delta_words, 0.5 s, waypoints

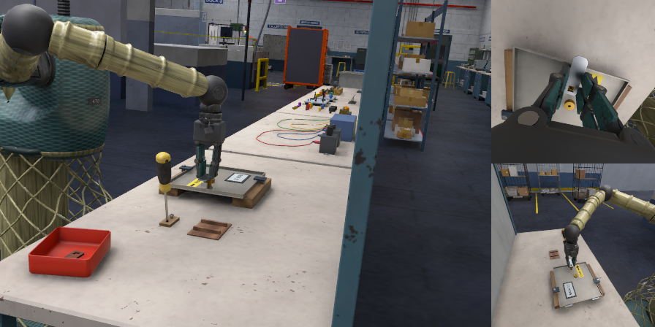R -84 377 1387, 0 100 -1, -96 0 27, 23. Camera 466, 2 24 97, 100 -7 0

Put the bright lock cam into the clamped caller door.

R down 7 away 1 close 23
